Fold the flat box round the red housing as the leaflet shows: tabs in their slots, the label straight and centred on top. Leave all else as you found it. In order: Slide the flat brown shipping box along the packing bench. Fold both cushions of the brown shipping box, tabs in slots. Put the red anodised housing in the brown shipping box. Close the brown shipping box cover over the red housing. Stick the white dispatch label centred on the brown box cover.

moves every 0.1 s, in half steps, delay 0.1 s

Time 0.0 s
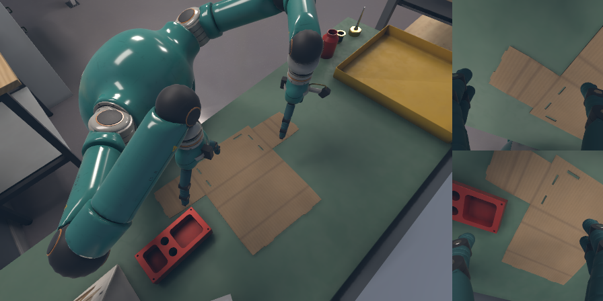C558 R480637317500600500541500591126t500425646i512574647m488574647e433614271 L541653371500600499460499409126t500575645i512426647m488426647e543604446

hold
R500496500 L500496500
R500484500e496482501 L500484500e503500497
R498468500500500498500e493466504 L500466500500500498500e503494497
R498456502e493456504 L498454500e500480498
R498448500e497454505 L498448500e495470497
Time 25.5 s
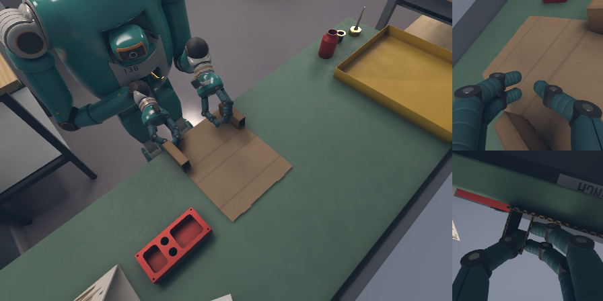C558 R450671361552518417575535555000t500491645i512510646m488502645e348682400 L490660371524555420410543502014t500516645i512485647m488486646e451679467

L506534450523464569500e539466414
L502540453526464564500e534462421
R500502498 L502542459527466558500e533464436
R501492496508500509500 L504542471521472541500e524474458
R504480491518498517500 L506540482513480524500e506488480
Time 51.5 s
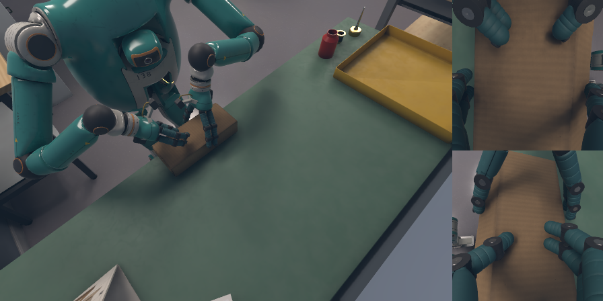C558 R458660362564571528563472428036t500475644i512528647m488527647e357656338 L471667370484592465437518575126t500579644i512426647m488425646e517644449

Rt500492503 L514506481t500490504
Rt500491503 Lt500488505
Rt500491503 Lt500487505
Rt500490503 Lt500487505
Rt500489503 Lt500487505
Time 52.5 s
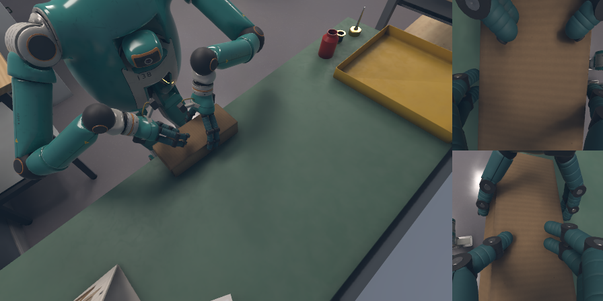C558 R458660361565572526561471426038t500473645i512528647m488527647e357656338 L473668368485592464437519575126t500580643i512437647m488437647e517644448

R500508500 L495500503t500489505i500500501
R500504500t500488502 L497500503i500503501m500502501
R498496502 L496500501i500506502m500504502
R498494502498500500500t500489501 L498498500t500491504i500507502m500506502
Rt500493500 Lt500490504i500508502m500507502
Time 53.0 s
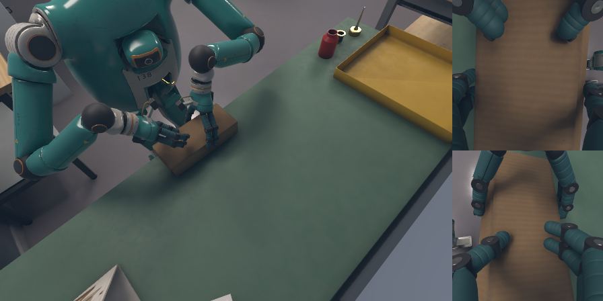C558 R458658360565572525560471426046t500465647i512528647m488527647e357656337 L472668370485592465437519575125t500576645i512434647m488434647e517644448

Rt500498500 Li500509502m500508502
R498500500t500502499
Rt500504499 Lt500488504i500511502m500510502
Rt500507499
Rt500507499 Lt500487504i500512502m500511502
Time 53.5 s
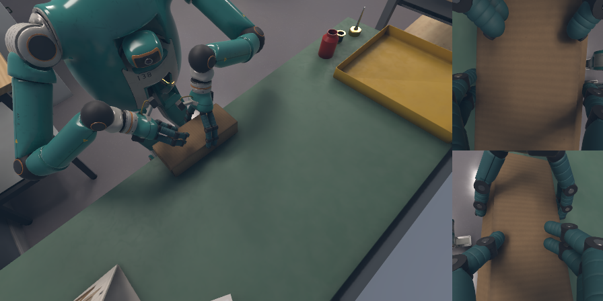C558 R458658360565572524560471426046t500465646i512528647m488527647e357655337 L472667370486592464437519575122t500575646i512435648m488436648e517644448

Rt500506499 Lt500487504i500513502m500512502
hold
L496500501t500486504i500514502m500512502
Lt500485504i500515502m500513502
Lt500484504i500517502m500515502
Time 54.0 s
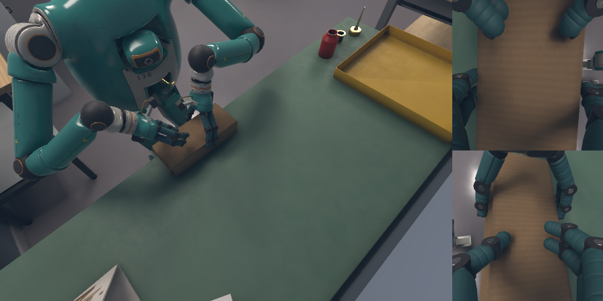C558 R458658360565572524560471426040t500470645i512528647m488527647e357655337 L472668370486592464437520575119t500573646i512437648m488438648e517644449

Lt500483504m500515502
R500498500500498500500 L498498500t500482504i500518502m500516502
R500492502500494500500 L500494498500500502500t500481504
R502492500500494500500 L500492498t500479504i500520501m500518501
R502496500500496500500 L500494498500500502500t500478503i500519501m500517501
R500498500 L500494498t500479502i500520500m500518500
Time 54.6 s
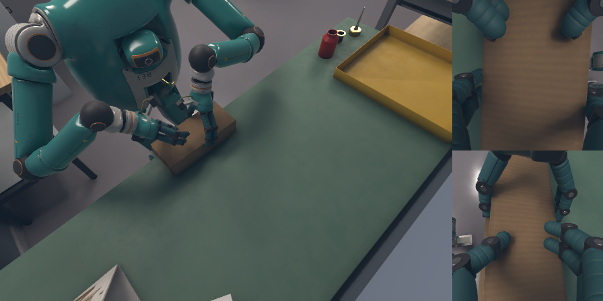C558 R459657360564572527563471428040t500471645i512528647m488527647e358654336 L472667369485592465436518575106t500567647i512443648m488444649e517644448

L502494498t500479502i500521500m500519500
Lt500480502i500522500m500520500
R500502500 L502496498t500478502i500523500m500520500
R500506500 L502500498498500498500
R500510500 L500504500497500497500
R498512502 L500506502495500497500
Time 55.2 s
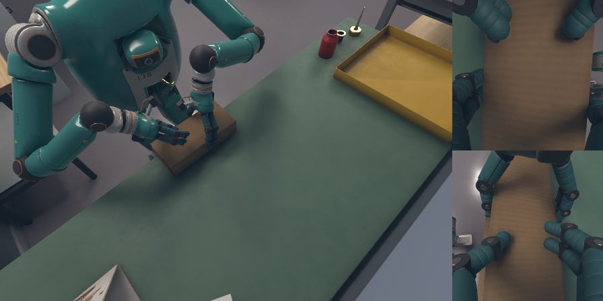C558 R459657360564572527563470428040t500471645i512528647m488527647e358654336 L472667369485592465436518575103t500565646i512444648m488445649e517644448

R500516500 L500508502495500497500
L500508500
R502510498
Rt500499501
R502508498
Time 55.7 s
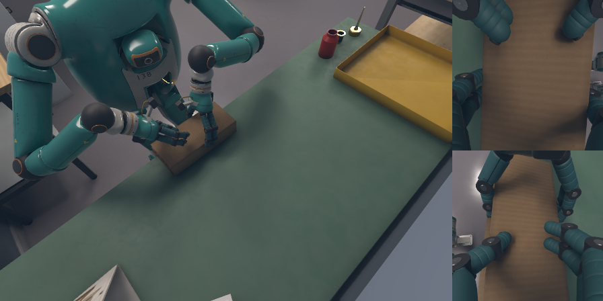C558 R458658361564572527563471428039t500472645i512528647m488527647e357655337 L472668369487592462437521574103t500565646i512444648m488445648e517644449

Lt500479503
Rt500498501 L500502500t500490502i500511501m500509501
Lt500501500i500500501m500499500
L502500500t500502500i500499500m500499500
Lt500502500i500498500m500498500
Rt500497501 Lt500501501i500498501m500498501
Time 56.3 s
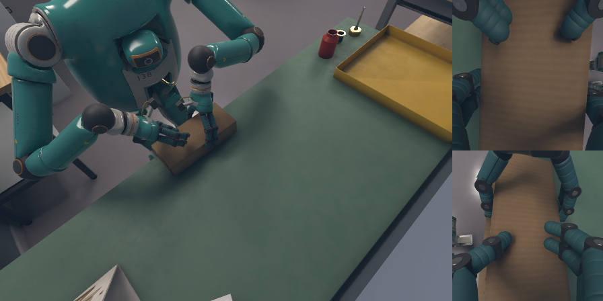C558 R458659360564572527563471428039t500472645i512528647m488527647e357655337 L472668369487592462437521574111t500570645i512440648m488442648e517644449

Li500498501m500497501
R500502502
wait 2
R500502500 Lm500501500
Lt500499500
Rt500497501
Rt500497500
hold
Lt500501500i500499500m500498500
R501486494498502500500 Lt500506499i500491499m500489499
